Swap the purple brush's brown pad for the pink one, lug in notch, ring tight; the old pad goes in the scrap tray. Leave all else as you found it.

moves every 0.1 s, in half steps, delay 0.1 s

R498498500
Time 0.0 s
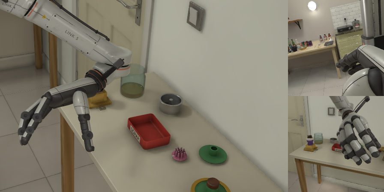C531 R463674473499562422403480486136t521485675i530648677m506649678r482650673l460647646e405594523

hold
Ri501500500m501500500r500485502l500497502
Ri503500500m502500500r501441491l502469509
Ri503500500m503500500r502416458l509424494
Rr503429424l510414454
Rr501468434l507445436
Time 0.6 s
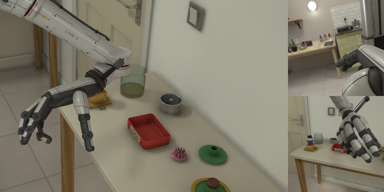C531 R463674473499562422403480486136t521485675i533648677m508649678r484562630l468570638e405594523

Rr501494465l501486451
Ri501500500l501501481
Ri501498501r501500497l501502491
R500500502502498500500t500506501i500491501m500494500
R505498507506494501500t500511502i500486501m500488500
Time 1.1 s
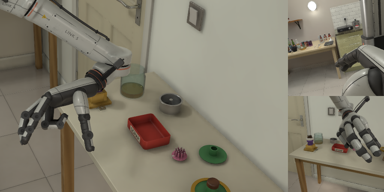C531 R463674473499563422403480485136t521486676i534645678m509648678r486557594l470556586e405594523

R513498520513486504500t500512501i500488500m500488500l500500499
R521496533519478505500t500513500i500490499m500488500
R527496547521474505500t500510500i500489500m500488500
R528496557521470503500t500511500i500488500m500488500
R530498564519470503500t500511500i500494500m500488500
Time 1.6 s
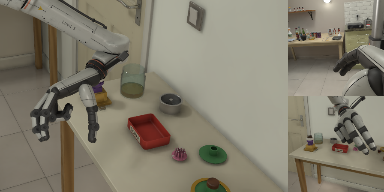C531 R470675484511575434409480463099t522505677i533624678m509627678r486557593l469556585e400592526

R526496571519468503500i500496500m500495500
R525496573519468503500t500503500i500498500m500496500
R521494578519468503500t500499500m500499500
R520496582517466504500t500506500i500495500m500495500r500501498l501500498
R517494587515466504500t500501500i500499500m500499500r500501500l501500500
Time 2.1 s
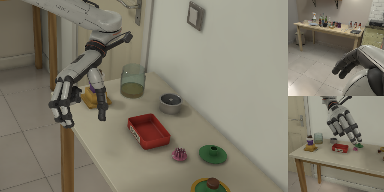C531 R478675506524584452426485435085t522512677i533619678m509620678r486557593l470556584e393589531

R513494587515466504500t500506500i500497500m500497500r500501500l501500499
R511494589517466504500t500498500i500502500m500502500r500500501l500500501
R505494592515466504500r500500501
R501492593513466504500
R498492595515466504500
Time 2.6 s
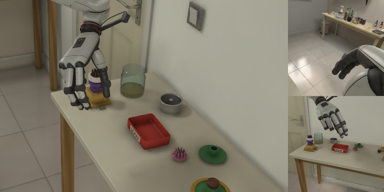C531 R481674532532590472450491414084t521514677i533619678m509620678r486557594l470556585e387587535

R494492596514466502500
R488492597512466502500
R482492598513466504500
R480490596513466504500
R475488595512466502500
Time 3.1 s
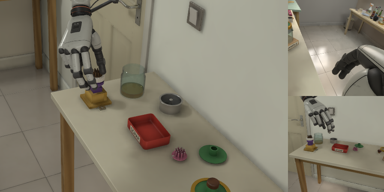C531 R479672560535594493480500402085t521513677i533619678m509620678r486557594l470556585e380586537

R471488593510466503500
R467488592510466503500
R463488590511466505500
R458488589511466505500
R456488585510468503500
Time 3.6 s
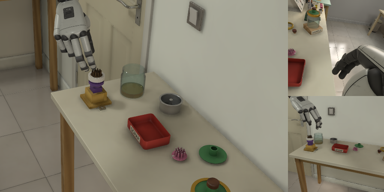C531 R469669587531594511511508401085t521513677i533619678m509620678r486557594l470556585e374584538

R455488579510470503500
R462490562508476503500
R474492542506484501500
R487496520504492501500
hold
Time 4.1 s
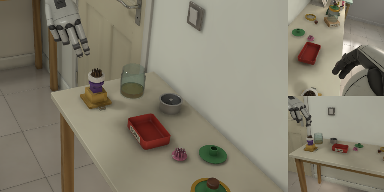C531 R461668603527594521529513405085t521513677i533619678m509620678r486557594l470556585e371584538

hold
hold
hold
hold
R499496496
hold
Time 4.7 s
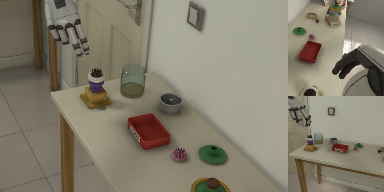C531 R461667603526594522530514405085t521513677i533619678m509620678r486557594l470556585e370583537

R499498496
hold
hold
R504504499500504502500t500503500i500497500m500497500
R508510503499508506500t500505500i500495500m500495500
R517520506498516512500
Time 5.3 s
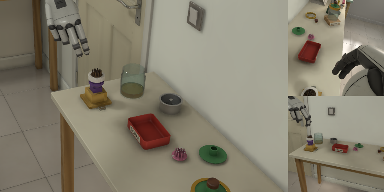C531 R462668603525595521526514405080t522516677i533616678m509617678r486557594l470556585e372584539

R523526509496524515500t500504500i500496500m500496500
R528530510494528517500t500508499i500496499m500496499r500500499l501500499
R528532510494528517500t500501500i500499500m500498500r500499500l501500500
R528532510494528517500t500506500i500496500m500496500r500500499l500500499
R528532510494528517500t500498500i500501500m500501500r500500501l500499500
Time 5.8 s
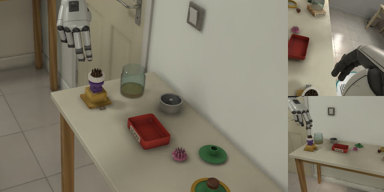C531 R468677606514599511499511401069t522522677i533612678m509612678r486557593l470556584e388594555

R526532510494528515500i500501500
R526534510494528513500
R526532510494526513500
R523528509494524511500
R517520506495516507500l500501500
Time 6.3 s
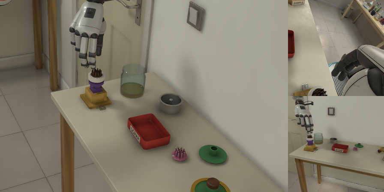C531 R475686608502600502473502404071t522520676i533613678m509613678r486557594l470555585e405613568

R510512503497510505500
hold
hold
hold
hold
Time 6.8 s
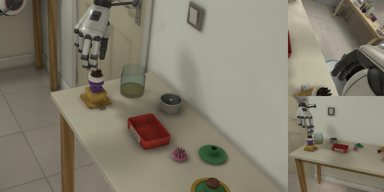C531 R476687609500600500468500405071t522520676i533613678m509613678r486557594l469556585e408617570

R500506498500506500500
R500516498500510500500
R500530498500518500500
R498538498500526500500t500503500i500498500m500498500
R498544498500530500500t500505500i500495500m500496500
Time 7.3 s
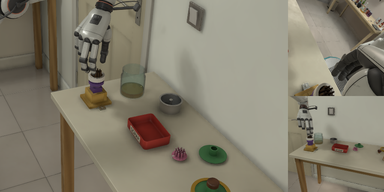C531 R476694609500600499456499410071t522521676i533612678m509613678r486557594l469556585e411622571

R500542498502528500500m500496500
R500534498502522500500t500504500i500495500m500496500
R500522498502514500500t500504500i500495500m500496500
R498508498m500496500
Rt500503500i500496500m500496500
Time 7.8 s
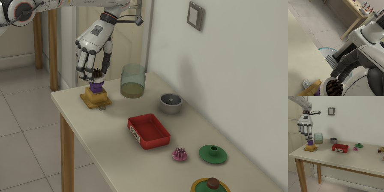C531 R476702609500600500441500420058t522526677i534605678m508606677r486557594l469556585e414626571

R500498498500490500500t500498500i500501500m501496500
R500500498500480500500m501496500
R498498498500468500500t500501500i500499500m500501500
R498498498500458500500t500512498i500494499m500497499r500500498l501500498
R500498498500454500500t501523496i499489498m499492497r500500496l501501496
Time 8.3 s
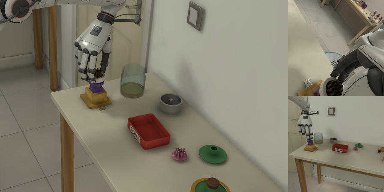C531 R476702609500600500460500408056t522527676i534604678m509604677r486557594l470556584e411621571

R500498498500456498500t501528494i499486497m500488496r500500496
R498496498500466498500r500500496l501501496
R497496496500474500500i498486497m500488497r500500496l501501497
R499498496500486500500r500500496l501501497
Rr500501496l500501497
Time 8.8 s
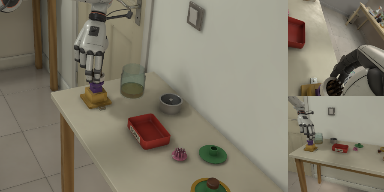C531 R476702609500600500488500401053t522529676i534603677m509602677r486557587l470558578e405615570

Ri499486498r500501496l500500497
Rr500501496l500501497
R500498498500498500500t501525495i499487498m500489497r499501496l500501497
R500498498500494500500t501522496i498489498m500491498l500501497
R498498498500486500500t501520496i498490498r499502498
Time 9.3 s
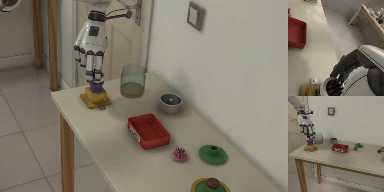C531 R476702609500600500490500400053t522529676i534603678m509602677r486558581l469559573e405614570

R497498496500468500500t501518497m500492498
R499496496500448500500t501517497i499491498m500493498r500502499
R499496496500426498500r500502499
R500496498502408498500t501516497
R499496496502402498500i499492499
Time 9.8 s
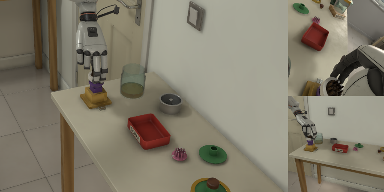C531 R476702609499600500545500411053t522528676i534603678m509602677r486561580l469559572e394601563

R499496496500402498500m500494499
R500496498500404498500
R500496498502406498500t500515498
R499496496502404500500
R499498496502404500500
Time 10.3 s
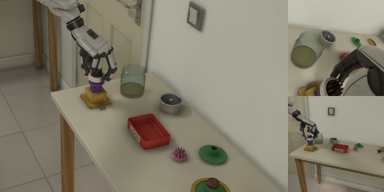C531 R476702609499600499598501481053t522528676i534603678m509603678r486561580l469559572e381588545

R499498496504418499500
R497498496504436499500
R497498496504450499500
R499498496502458500500
R499498496502464500500
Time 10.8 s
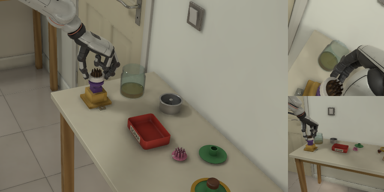C531 R476702609500600499592500540053t522528677i534603678m509603678r486561580l469559572e378585536

R500498498502470502500
R500498498502472502500
R498498498502472502500
R498498498502472502500
R498498498500470502500
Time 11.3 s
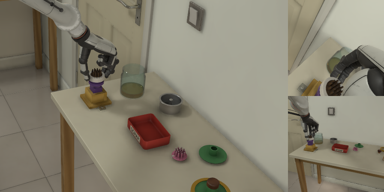C531 R476702609500600500578500563053t522528677i534603678m509603678r486561580l469559572e380585534

R500498498500468500500
R498498498502466502500
R498496498502462502500
R500496498502456502500
R500496498502448502500
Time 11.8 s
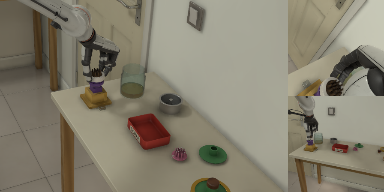C531 R476702609501600500552500586053t522528677i534603678m509603678r486561580l469559572e385586534

R500496498502438502500
R500496498500426502500
R500496498500418502500
R500498498500412502500
R500498498500406502500t500511498i499493499m500495498
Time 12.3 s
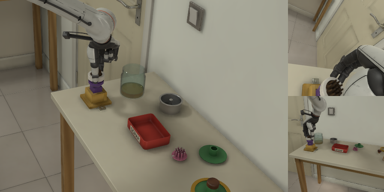C531 R476702609502600500484501599053t522528677i534603678m509603678r486561580l469559572e400594538

R500498498501404504500t500504499i500498499m500498499
R500498498499404504500t500499500i500501500m500501500
R500498498499420504500t500499500
R500498498499440504500t500499500i500502500m500502500
R498498498498466502500t500498500i500502500m500502500
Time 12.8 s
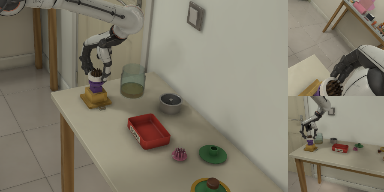C531 R476701609501600501419500559057t522526677i534605678m509605678r486561580l469559572e416610549

R498500498t500496500i500505500m500505500r500499501l500499501
R498500498498498502500t499496500i500504500r500496504l500498505
Rt499498500r500497509
R500498498r500498508l501498508
R500496498498502500500t500501500l501499505
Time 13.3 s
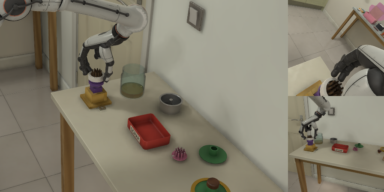C531 R476702609500600501416499554066t521522677i534610678m509610678r486557588l469557578e417612550

R500498498498516500500r500500503l500500504
R498498498500536500500r500500503l500500502
R497496496502562498500r500500503l501500503
R498496498502586498500r500500503l501500502
R498496498502596500500l501500502
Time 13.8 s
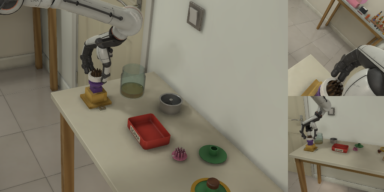C531 R476702609500600499447501585065t521523677i534610678m509610678r486557593l470556584e410602543

R500496498502598500500l500499501
R500496498502594498500
R497498496501590496500
R495498497499580496500
R496496499499570496500
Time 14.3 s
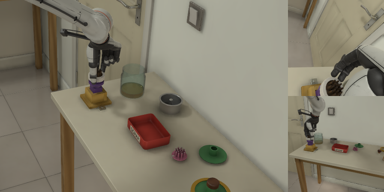C531 R476702609498600499530501596065t521523677i534610678m509610678r486557593l469555585e391589535

R498496500499558496500
R498498498499550496500
R498498498500544498500
R498498498500538498500
R500498498500532498500
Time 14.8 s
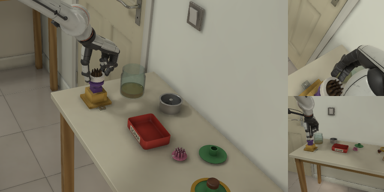C531 R476702609499600500569501572065t521523677i534610678m509610678r486557593l469555585e382585534

R498498500500530498500
R498498498498528498500
R498498498498526498500
R500498498498528498500
R500498498500530498500
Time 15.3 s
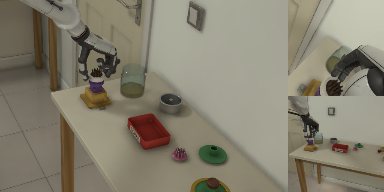C531 R476702609499600500586501551065t521523677i534610678m509610678r486557593l469555585e379585535

R500498498500532498500
R498498498498536498500
R500498500498542500500
R500498500498554500500
R500498498498566498500
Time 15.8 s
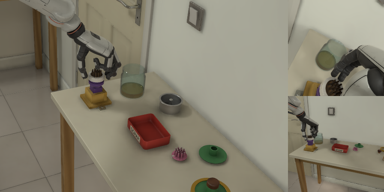C531 R476701609499600501599501515065t521523677i534610678m509610678r486557593l469555585e378585538

R500498498498578498500
R498500498498588500500
R498502500498596500500
R498502500496598501500
R496502499496596503500
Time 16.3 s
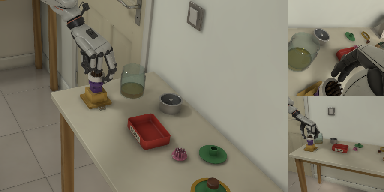C531 R476701609501600501577500437065t521523677i534610678m509610678r486557593l469555585e386593554

R496502499498598502500
R496502499498598502500
R498502500499596504500
R496502501501596504500
R498502498501598504500
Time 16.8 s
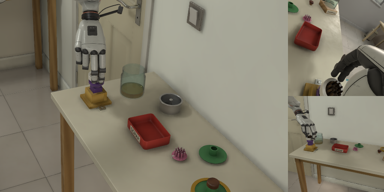C531 R476701609502600500497500400065t521523677i534610678m509610678r486557593l469555585e403612569

R498502498501588504500t500505500i500495500m500495500
R498502498501572504500
R498502498503550504500t500505500i500495500m500495500
R498502498502528502500t500499500i500495500m500495500
Ri500499500m500495500
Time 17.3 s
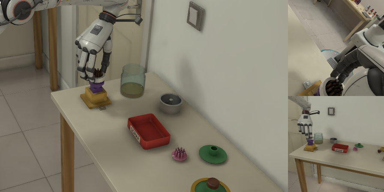C531 R476701609501600499442500419057t521526677i534605678m509604678r486557593l469555585e414626571

R498500500502496502500t501506499i500498499m500499499r500500499l501500499
R500498498502478502500t502513498i499497499m500498499r500500496l501501497
R500498498500458500500t502518497i499493499m500496498l501501496
R498498498500434500500t501515498m500494499r500500496l501501496
R497498496500414500500i499491499m500493499r500500496l501501496
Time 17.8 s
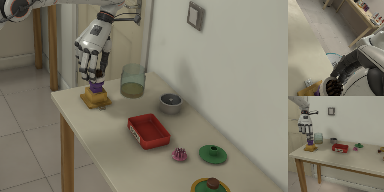C531 R476701609499600500468500405054t522529676i534605678m509604678r486557589l470556581e409620571

R497496496500402498500t500514498r500500496
R500496498500398498500r500501496l500501497
R500498498500400498500m500494498r500501496l500501497
R500498498500402498500
R499498496502402498500r499501496l500501497
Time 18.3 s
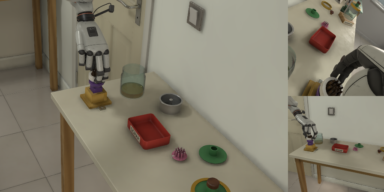C531 R476701609499600499557500418054t521528676i533604678m509603678r486558583l470558576e391599560

R499498496502404498500
R499496496502404498500
R500498498502404500500r500502498l500501498
R499498496502408500500
R497496496502422498500
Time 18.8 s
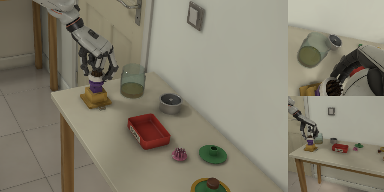C531 R476701609499600499600501495054t521528676i533604678m509603678r486560580l469559572e380587542

R497498496502436500500
R499498496502444500500
R499498496502454500500
R499498496502462502500
R499498496502468502500
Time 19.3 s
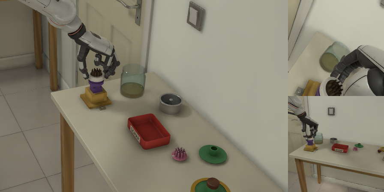C531 R476701609500600499590500544054t521528676i533604678m509603678r486560579l469560572e378585535

R499498496502470502500
R499498496502472502500
R500498498502472502500
R500498498500472502500t499515498i500492499r499501500
R500498498500470502500
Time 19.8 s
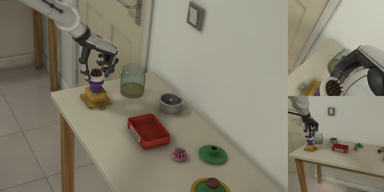C531 R476701609501600499575500566054t521528677i534604678m509603678r486560579l469560572e380585534

R500498498502466502500
R498498498502464502500
R498496498500458502500
R500496500502450502500
R500496500502440502500
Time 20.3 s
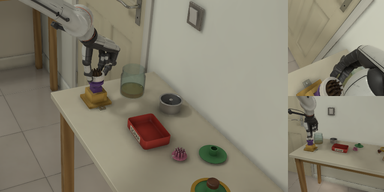C531 R476701609501600499545500589054t520528677i534604678m509603678r485561580l469560572e386587534

R500496498502432502500
R500496498500424502500
R500496498500412502500
R500498498501406504500
R500498498501404504500
